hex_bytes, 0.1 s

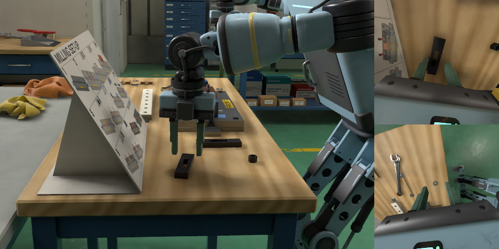R 145 203 1721, 0 100 -1, 100 0 6, 44. L 5 329 884, 1 100 0, 99 -1 -13, 41. Base. Camera 375, 1 30 95, 100 -2 0

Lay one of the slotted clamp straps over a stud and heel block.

84880F8228008008009A78008008008008008009FC800800800
